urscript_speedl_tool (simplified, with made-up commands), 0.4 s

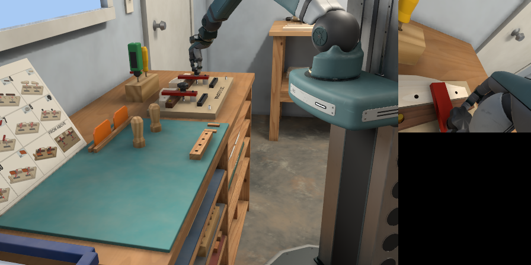R -25 393 1626, -1 100 0, -46 -1 89, 24, tips 17 21 124, 14 74 126, 6 44 70. Base. Camera 1284, -1 39 92, 100 3 0

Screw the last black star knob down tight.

speedl(in_tool([0.000, 0.000, 0.000, 0.00, 0.00, 0.00]), a=5)
rq_move(223)
set_thumb([-0.057, 0.026, -0.001])
set_index([0.051, -0.025, -0.001])
set_middle([0.000, 0.000, 0.000])
set_base([0.000, 0.000, 0.000])
